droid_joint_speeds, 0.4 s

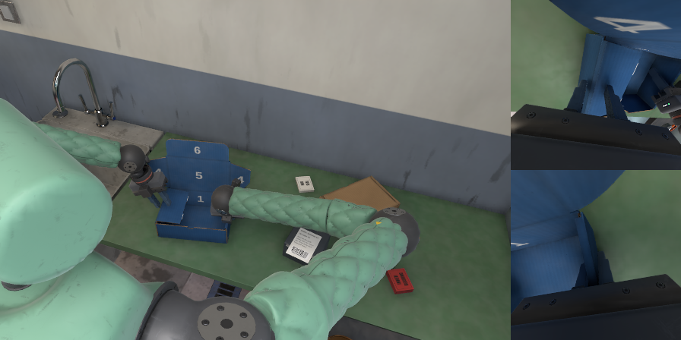R joints 70 33 -104 106 40 -65 78, 721 -42 23, 41 7 -91, 18 -98 1, 9. L joints 82 53 -112 114 80 -46 72, 656 177 90, 6 -36 -93, 17 -92 36, 32. Torso joints 865. Base. Camera -113 -321 1111, 70 16 -70, 27 -96 4

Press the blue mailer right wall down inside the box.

[0.00, 0.00, 0.00, 0.00, 0.00, 0.00, 0.00, 0.94, 0.02, -0.06, -0.03, 0.00, -0.15, -0.10, 0.14, 0.71, 0.000, 0.000, 0.000, 0.000]
